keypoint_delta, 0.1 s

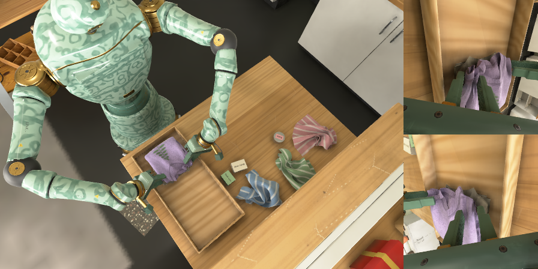R -170 951 157, 51 77 39, -49 63 -61, 24. L -59 957 239, -49 78 -39, -72 -61 -32, 24. Base. Camera 1011, -1 94 34, 100 1 0

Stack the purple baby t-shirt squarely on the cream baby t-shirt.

R493491493 L507491505501499501501499501 B500500500
